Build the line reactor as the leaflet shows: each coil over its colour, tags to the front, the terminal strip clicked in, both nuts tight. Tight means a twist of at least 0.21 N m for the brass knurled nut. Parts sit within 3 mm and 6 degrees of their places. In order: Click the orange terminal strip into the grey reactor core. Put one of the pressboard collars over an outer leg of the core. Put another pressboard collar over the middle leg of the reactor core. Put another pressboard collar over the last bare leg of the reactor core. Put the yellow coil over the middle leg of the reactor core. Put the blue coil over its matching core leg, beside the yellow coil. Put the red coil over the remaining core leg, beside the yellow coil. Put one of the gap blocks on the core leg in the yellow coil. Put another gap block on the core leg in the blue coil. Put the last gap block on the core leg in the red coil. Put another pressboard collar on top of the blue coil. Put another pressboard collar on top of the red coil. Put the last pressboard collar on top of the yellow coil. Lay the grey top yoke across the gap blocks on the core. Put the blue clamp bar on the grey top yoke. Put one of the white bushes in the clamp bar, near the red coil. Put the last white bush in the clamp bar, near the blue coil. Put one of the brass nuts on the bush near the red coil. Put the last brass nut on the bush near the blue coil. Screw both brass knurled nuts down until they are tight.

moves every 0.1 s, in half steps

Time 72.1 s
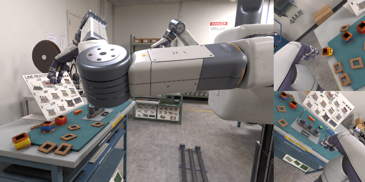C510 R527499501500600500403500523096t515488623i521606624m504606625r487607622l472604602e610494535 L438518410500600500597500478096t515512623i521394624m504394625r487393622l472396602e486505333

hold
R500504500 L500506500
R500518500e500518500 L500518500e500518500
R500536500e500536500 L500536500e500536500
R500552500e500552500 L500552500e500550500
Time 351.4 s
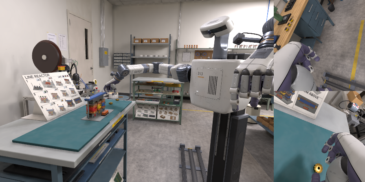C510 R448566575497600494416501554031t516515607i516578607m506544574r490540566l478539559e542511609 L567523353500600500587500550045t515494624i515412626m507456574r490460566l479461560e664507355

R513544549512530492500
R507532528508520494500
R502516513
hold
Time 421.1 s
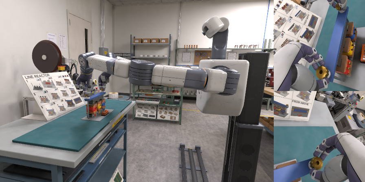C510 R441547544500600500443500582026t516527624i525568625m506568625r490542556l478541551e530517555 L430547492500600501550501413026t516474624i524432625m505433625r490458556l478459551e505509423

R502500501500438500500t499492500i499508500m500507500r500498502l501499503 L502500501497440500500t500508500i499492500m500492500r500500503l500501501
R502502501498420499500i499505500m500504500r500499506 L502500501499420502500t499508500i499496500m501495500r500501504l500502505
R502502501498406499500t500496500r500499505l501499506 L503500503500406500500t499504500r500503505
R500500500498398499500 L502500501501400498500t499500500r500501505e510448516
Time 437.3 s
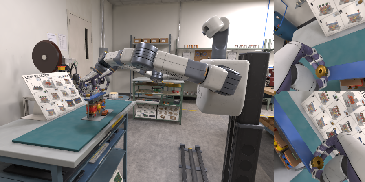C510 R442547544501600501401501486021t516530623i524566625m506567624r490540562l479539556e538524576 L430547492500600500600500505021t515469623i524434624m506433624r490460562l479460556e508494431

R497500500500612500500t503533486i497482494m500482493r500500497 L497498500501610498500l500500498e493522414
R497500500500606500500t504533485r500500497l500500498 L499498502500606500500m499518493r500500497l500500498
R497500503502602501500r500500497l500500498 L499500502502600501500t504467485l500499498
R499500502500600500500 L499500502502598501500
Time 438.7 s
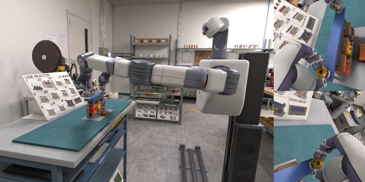C510 R441547543501600500450500587022t516529624i524565625m506566625r490543556l478541550e529517552 L430547492501600501543501410021t516471624i524435625m505435625r490457556l478458551e505509424

R500500503500480500500t500497500i500503500m500503500 L500500503497480500500t500502500i500497500m500497500
R502500501500462500500t500496500i500505500m500505500 L502500501497462500500t500503500i500495500m500495500
R502502501498440499500t499493500i500507500m500507500r500499502l500499501 L502500501500440500500t500507500i500492500m500492500r500501502l500502503e505468464
R502500501497420500500t499493500i500505500m500504500r500499506l500498505 L502500501500420500500t500507500i500495500m501495500r499501506l500501503
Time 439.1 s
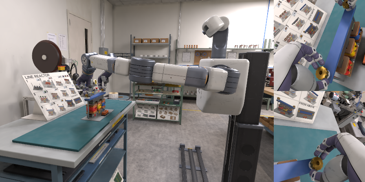C510 R441547544501600501432500574033t516523624i524571625m506572625r490541557l478541551e531518560 L430547493501600500562500421032t515476624i524429625m505430625r491459557l478459551e505506420

R502500501497408500500t499496500l500499504e534520583 L501500498500408500500t500504500l501502506
R502498501499402502500t500499500l501499506 L503500500500402500500l501501503
R502500501500400500500t500501500r500500502 L502500501500400500500r500500502
R500500500497398500500r500500502l501500504 L500500503500398500500r500500502l500500502
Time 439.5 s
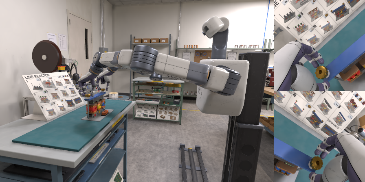C510 R441547544501600501402501520039t515520624i524573625m506573625r490541563l479539558e537522574 L430547492501600500596499472038t515480624i524427625m506427625r490460563l479461556e507497421

R500500500497396500500r500500502l500500502 L499500502500396500500t500499501r500500502l500500503
R499500502497396500500r500500502 L499500502499396502500r500500502l500500502e511490603
R499500502499404502500 L500500503498404499500l500500502
R498500499499422502500 L503500503498422499500
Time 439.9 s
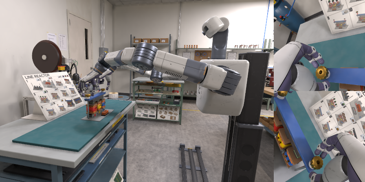C510 R441547544501600501411501455038t515520624i524573625m506573625r490541565l479539560e537523574 L430547493500600501593500537037t515480625i524427625m506427625r490460566l478461559e508494438

R500500500499450502500 L503502500498450499500
R500500497500476500500 L501502498498476499500
L501500498500492500500
L502500501
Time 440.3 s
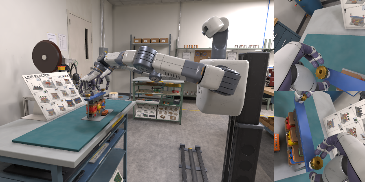C510 R441547544500600500423500436038t515520624i524573625m506573625r490541566l479539560e535522571 L430547493500600501582499557037t515479625i524427625m506427625r490460566l478461560e510497447

hold
Rt500505500i500495500m500495500 Lt500493500i500505501m500505501
R502500501t500511500i500489500m500489500 L500500500t500488500i500511501m500511501
R503498500498502499500t500511500i500489500m500489500 L501500498498502499500t500494499m500510500
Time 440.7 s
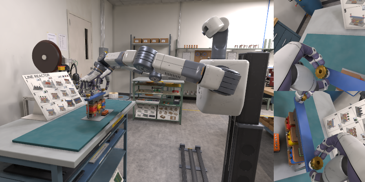C510 R441547544500600501423500437028t515525624i524568625m506568625r490541566l479539560e535522571 L430547493500600501582500557026t515473625i524432626m506432626r490460566l478461560e510497447

R503498500498506499500t501507499i499497500m500497499l500500499 L501498498497506500500t500494499i500504499m500500499
R503500500500516500500t502518493i498493497m500492495r500500497l500500498 L503500500498516499500t500486496i499507497m500506497r500500499l501500499
R503500500500546500500t504532486i497487494m499486492l501500497 L503498500500548500500t502474491i498512496m499512495r500500497l501500497
R503498500500580500500t504532485i498484494m499483492r500500497 L501498498500580500500t502474491i497514496m499514495e488476402
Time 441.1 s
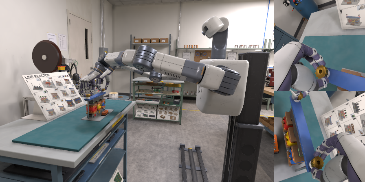C510 R441547544501600500416501446021t515531623i524566625m506567624r490541563l479539558e537523573 L430547493501600499588500547022t516470624i524434626m506433625r490460564l479461558e509496443

R501498498500604500500t505533485i497481493m499481492r500500497l501501497 L500498497502604501500t502475491i497515496r500500497l501500497
R498498499502612501500t504532486 L500498497500612500500t502472489i498516495m500515494r500500497
R498498499502610501500r500500497l500500498e487480481 L500498497501610498500t502470488l501500498e491524410
R499498502500608500500m500482493r500500497l500500498 L500498497501608498500t502469487i498517494m500515493r500500497l500500498
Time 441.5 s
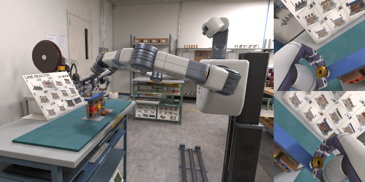C510 R441547544500600500401500513020t515531623i523566625m505566624r490541560l479540554e538523575 L430547492500600499598499479021t516470624i525435626m506434625r490460561l479461555e507496423

R499498502500602500500 L498498499503602500500t501471488i497516494m500515494l500500498
R499498502500598500500t504533485r500501498l500501498 L498498499502598501500t501472489i497515495m500514494r500499497l500500498
R499498502502590501500 L498498499502592501500t501473489i497514495l500499498
R500498503502576501500 L498500499502578501500t501474490i497513496m499513495r500499498
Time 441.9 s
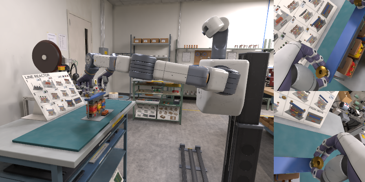C510 R441547543500600499429500570020t514530623i523565625m504565625r491541557l479541552e532519563 L430547492500600499565499424021t516471624i524435625m507434625r490459558l479460553e505505419

R502498504500556500500t505533485i498483494m501484493r499501499l500501499 L497500500503556500500t500475491m499512495r500499499l500499499
R502498504501532498500t505532486 L499500502501530498500i498513496l500499499
L499500502500512500500t500476491r499499499
Rt505530487i497484495m500484493r500501499 Lr499499499l500499499
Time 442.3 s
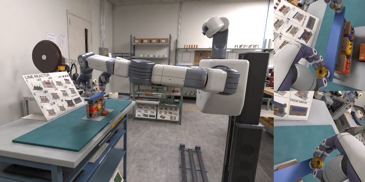C510 R441547543500600500449500586020t513530623i525565625m506566625r490542556l478542551e529517554 L430547492500600500543500410021t517471624i524435626m506434625r490458557l478459551e505509424

Lt499476491r500499499
R502500501500500500500t505529488i497485495m499485494 Lt499474491
hold
Rt506529488
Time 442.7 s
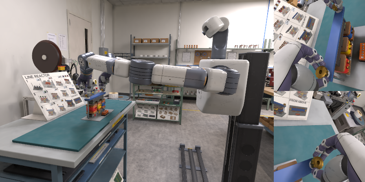C510 R441547543500600500450500586020t513530623i525564625m506566625r490543556l478542551e529517554 L430547492499600500543500409021t516471624i524435626m506434625r490457556l478458551e505509424

Ri496485495
Rt506528489i496486495m500486494 Lt500475491i498512496m500511496
R500500503498498499500t503514496i498493498m500493498 L499498502500498500500t500488496i499506498m500505498
R500498503498494499500t500499500i501500500m500501500 L499498502500494500500t500501500i500499500m499500500
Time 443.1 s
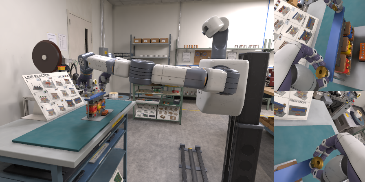C510 R441547543500600500450500586021t513530624i525565625m505566625r490543556l478542551e529517553 L430547492499600500543500410022t516472624i524435625m507434625r490457556l478458551e505509424

R502498504498482499500t500498500i501502500m500502500 L500498500500480500500t500502500i500497500m500498500
R503498503499466502500t500497500i500504500m500504500 L500498500500460500500t500503500i500496500m500496500
R502500501499448502500t500492500i500508500m500508500r500499502l500499501 L502500501500438500500t500507500i500492500m500491500r500501502l500501502
R501502498498432499500t501492500i499506500m500505500r500499504l500499503 L502500501500420500500t499507500m500493500r500501504l500501503
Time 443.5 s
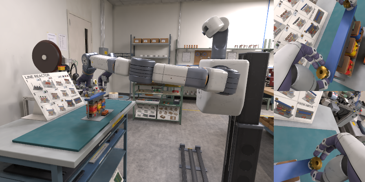C510 R441547544500600500434500575031t514524624i526570625m505571625r490542556l478541551e531519560 L430547492500600500562500422032t516476625i524430626m506429625r490458556l478458551e505507419

R500502500498420499500t501495500m501503500r500497505l500499503 L502500501500408500500t499504500i499496500m500497500r500503505l501502506e509450492
R502500501498416499500t501499500i499501500r500499506l501499505 L502500501500402500500i499500500m500501500r500501506l500501504
R502500501499414502500i499500500r500500504 L502500504500398500500l500500503
R502500501497408500500r500501503l500500503e524512548 L502500504500392500500r500499503l500500502e508462573
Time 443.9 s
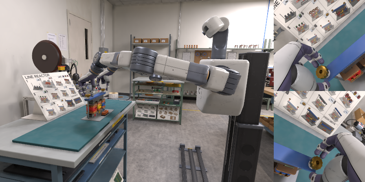C510 R442547544500600500403500524039t515520624i524573625m506574625r490541564l479540557e537523574 L430547492500600499598500482039t515480625i524427626m506427625r490460563l478460557e507496425

R500502500497404500500r500500502l500500502 L500500503500386500500r500500502
R499500502499416502500 L499498502500398500500t500499500r500500502l501500501
R500500500499434502500r500499501 L500500503500420500500l501500501
R500500500499460502500l501500501 L502500501500452500500
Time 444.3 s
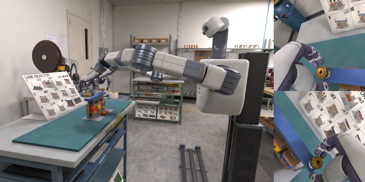C510 R442547544500600500403500477038t515520624i524573625m506574625r490540565l478540559e538524576 L430547493500600500593500537038t515480625i524427626m506427625r490459566l479460558e508496438

Rr500500501 Ll500501501
R500500497500496500500
hold
Rl500499500
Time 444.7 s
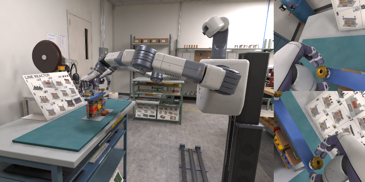C510 R441547544500600500405500469038t515520624i524573625m506574625r490540566l479540559e538524576 L430547493500600500589500546038t515480625i524427626m506427625r490459566l479461559e508496441

Rt500509500i500492500m500491500 L500502500t500490500i500510500m500510500
Rt500511500i500489500m500488500 Lt500488500i500512500m500512500
Rt500511500i500489500m500488500 Lt500491500i500509500m500508500
R501500498501502498500t500499500i499500500m500499499 L503502500501502498500t500495498i499503498m500501498
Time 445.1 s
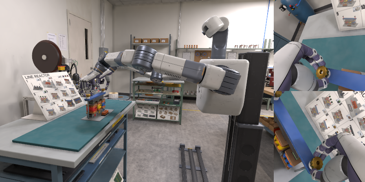C510 R441547544500600500405500469023t515528624i524566626m507566626r490540566l479539559e538524576 L430547492500600500589500546023t515473625i524434626m506434626r490459566l479461559e508496441

R503502500500508497500t502512496i498495498m499494496r500500498l500501499 L503502500501508498500t502479492i498508496m500507495r500500497l500499498
R503502500498522499500t503527490i498488495m499487493r500500497l500500497 L503502500500524500500t504467485i497516493m499514492l501500497e497490473
R501500498500534500500t504534485i498482493m499482492r500500497l501500497 L500500500500536500500t504467485i497518494m499516493r500500497l501499497
R501500498502542501500t505531487i498484494m500483493r500500497l501501497 L500498500500544500500t503467485i497521493m499518493r500500497l501499498
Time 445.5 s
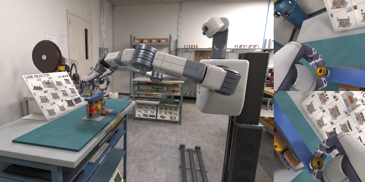C510 R441547544501600500402500481020t513530623i524565625m506566625r490540563l479539557e538524576 L430547492500600500594500533020t517469623i523433625m505434624r490459563l479461557e508495437

R500498500500542500500t505525491i497486496m500484494r500500497 L498498499500544500500m500517493l500500498
R500498500500542500500t507528488i497485495m499482493r500500497l500500498 L500498500500544500500i498521493r500500497l500500498
R500498500500542500500t509532486i496483495m499480492r500500497l500500498e494486492 L500500500500544500500t501466484l500500498
R502500501500544500500t510534485i496482494m499480491l500500498 L500500500500544500500i498520493r500500497l500499498
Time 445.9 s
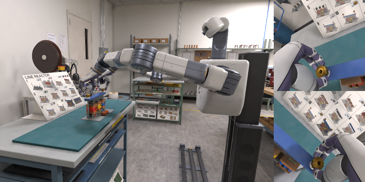C510 R441547543500600500400500508020t511530623i524564625m506566625r490540560l479540554e538524575 L430547492500600499600500505020t517470624i524434625m505436624r491460559l479460554e507496428

R500498503500540500500r500501497l500501498 L500498500500540500500
R500500503501530498500i497482493m498479491l500501498 L500498500500530500500r499499498l500499498
R500500503501520498500t511534485 L500500500500522500500
R502500504500516500500t512534484r499501499l500501499 L500500500500516500500
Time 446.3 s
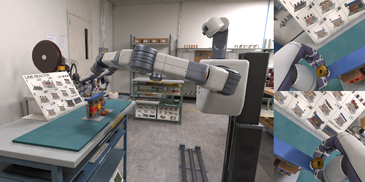C510 R441547543500600500404500528019t510530623i525563625m505565625r490541557l479541552e536522573 L430547492500600499599500484019t517469624i524434625m505436624r490459557l478459552e507497423

R503500503500514500500 L499500502500514500500t500466484r500499499
R502500501500514500500 L499500502500514500500e501498493
R502498501501514498500t513534484m501481491r500502499 L500498500500516500500
R500500503501516498500 L500498500500516500500
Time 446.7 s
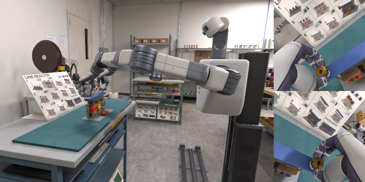C510 R441547543500600500407500536019t511531623i525564625m505566625r490542556l478542551e536522572 L430547492500600499597500474019t517470624i524435625m505436624r490458556l478459551e507497421

R500500503500516500500 L500500500500514500500
R502498501500516500500 L500500500500514500500
R502500501500516500500t513533485 L502500501500516500500t499466484m501515494r500499499
R502500501500516500500 L500498500500516500500
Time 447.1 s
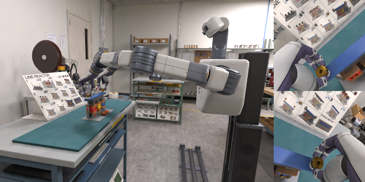C510 R441547543500600500411500545019t511530623i525564625m506566625r490543556l478542551e535521570 L430547492500600499594499465020t517470624i524435625m505435624r490458556l478459551e506498420

R502500501500518500500 L500500500500520500500
R502498501500528500500 L502500501500528500500
R502498501500534497500t514533485 L502500501500534500500
R502500501501530498500 L500500500500530500500
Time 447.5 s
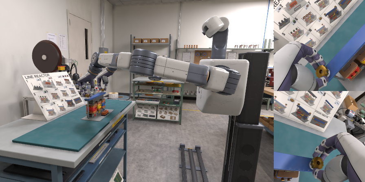C510 R441547543500600500418500558019t511530623i526564625m506566625r490543556l478542551e533520567 L430547492500600499587500450020t516470624i525435625m506435625r490457556l478459551e506501418

R502500501500522500500t515532485 L500500500500522500500
R502500501500518500500 L502500501500516500500
R502500501500498500500 L502500501500498500500
Rt517533485i495482493m499481492
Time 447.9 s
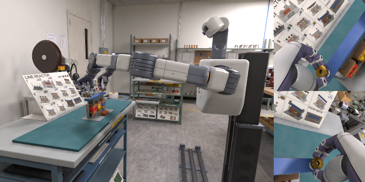C510 R441547543500600500424500565020t510530623i525564625m507566625r490543556l478542551e533520564 L430547492500600499581500442020t516470624i525435625m507435625r490457556l478459551e506503417

R502500501500494500500
hold
R500500497
Rt513529488i497484494m498485494 L502500501500502500500
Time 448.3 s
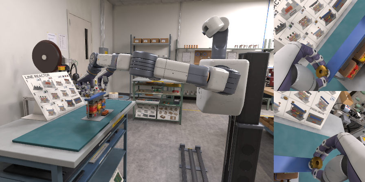C510 R441547544500600500422500563020t513529624i524565625m508565625r490543556l478542551e533520565 L430547492500600499583500444020t515470624i525435625m507435625r490457556l478459551e506502417

R500500497t506513497i499493498m499494498 L502498501500506500500
Rt500499500i500501500m500501500 L500498500501512498500
Rt500497500i500503500m501502500 L500498500501520498500
Rt501496500i500504500m501504500 L500498500501526498500
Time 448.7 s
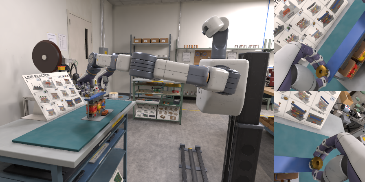C510 R441547544500600500422500563025t512527624i524567625m507567626r490543556l478542551e533520565 L430547492500600500579500439020t515470624i525435625m507435625r490457556l478459551e506503417

Rt503491500i500508500m500508499r500498503l501498502 L500498500500530500500
Rt502493500i499506500m499508499r500499503l501497503 L500498500500530500500
Ri499503500m499503500r500498506l500498505 L502498501500530500500
Rt501500500r500500504 L502498501501530498500
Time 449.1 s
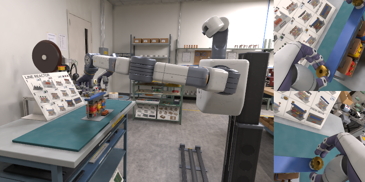C510 R441547543500600500422500563040t514520624i524574625m507575625r490541560l479539554e533520565 L430547492500600500566500425020t516470624i525435625m507435625r490457556l478459551e505506418

Rr500500502 L502498501501532498500
Rt501501501r500500502l501500502 L502498501500532500500
L502498501500532500500
Rr500500502l501500502 L502498501500530500500
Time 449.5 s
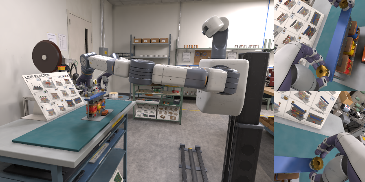C510 R441547543500600500422500563038t515520624i523574625m507574625r490541563l479539558e533520565 L430547492500600500550500413020t517470624i525435625m506435625r490457556l478459551e505509422

Rr500500502l500500502 L503498503500524500500
L503498503500516500500
Rr500499501 L504498501500510500500
Rr500499501 L504498501500506500500
